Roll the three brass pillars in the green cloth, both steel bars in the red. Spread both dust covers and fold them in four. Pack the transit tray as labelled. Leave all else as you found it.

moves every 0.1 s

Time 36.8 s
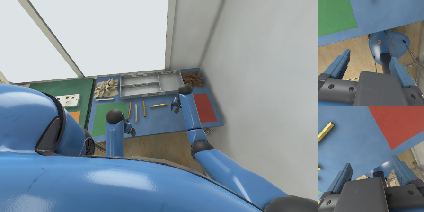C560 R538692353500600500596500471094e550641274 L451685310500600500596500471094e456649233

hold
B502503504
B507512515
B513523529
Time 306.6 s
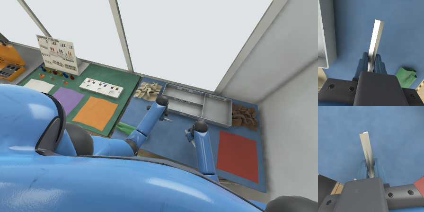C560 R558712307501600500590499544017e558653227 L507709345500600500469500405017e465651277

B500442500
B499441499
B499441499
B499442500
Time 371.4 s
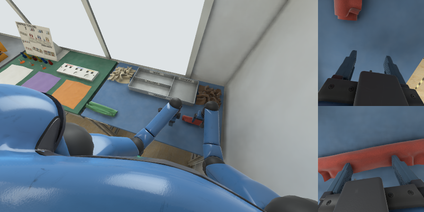C559 R578710338500600501595500469094e563648259 L526705339500600500469500405066e472650280

R504503510
R504503510
R503503510
R504503510
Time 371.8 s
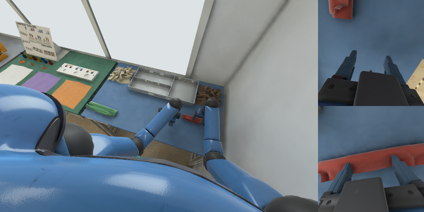C559 R580710342500600501595500469094e564647263 L526705339500600500469500405066e472650280

R504503510
R504502510
R503502510
R504503511
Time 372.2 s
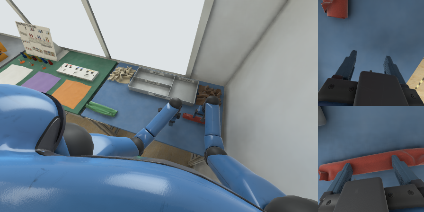C559 R581710347500600500595500469094e565644268 L526705339500600500469500405066e472650280

R504502511
R503502510
R503503510
R503503509
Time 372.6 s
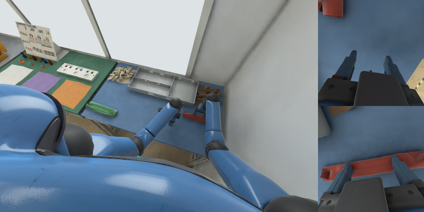C559 R583710352500600500595500469094e567642273 L526705339500600500469500405066e472650280

R502503506
hold
hold
R500503499
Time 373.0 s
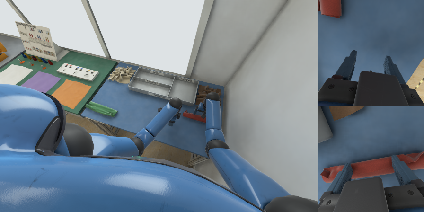C559 R583710353500600500595500469094e567640275 L526705339500600500469500405066e472650280

hold
hold
hold
hold
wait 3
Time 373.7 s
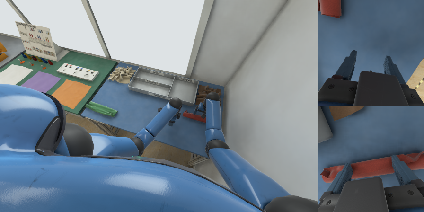C559 R583710353500600501595500469094e567640275 L526705339500600500469500405066e472650280

R499504497
R498503495
R497503492
R497503491
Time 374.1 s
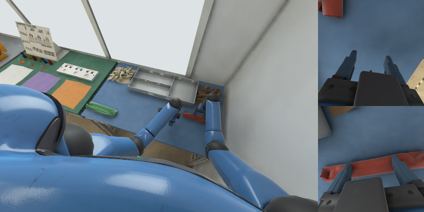C559 R582710351500600501595500469094e567642273 L526705339500600500469500405066e472650280

R497503490
R497503490
R497503491
R497503493
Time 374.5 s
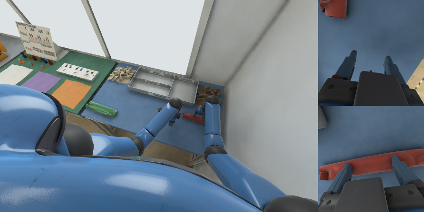C559 R581710347500600501595500469094e566644269 L526705339500600500469500405066e472650280

R498503495
R499503496
hold
hold
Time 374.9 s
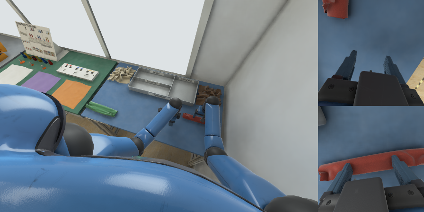C559 R581710346500600501595500469094e565644268 L526705339500600500469500405066e472650280

hold
R500501499
R500499499
R500495499
